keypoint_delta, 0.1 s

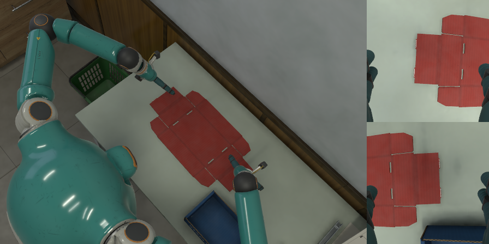R 283 1261 362, 21 90 39, 65 17 -74, 126, tips 0 -75 146, 12 74 147, -12 74 147. L -29 1255 727, 42 89 16, 66 -18 -73, 126, tips 0 75 145, 12 -74 147, -12 -74 147. Base. Camera 1401, 5 91 40, 100 -5 0

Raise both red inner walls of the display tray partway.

R502501501501503494495501501t500507500i500493500m500493500 L502502501494503500501501495t500492500i500508500m500508500 B500500500
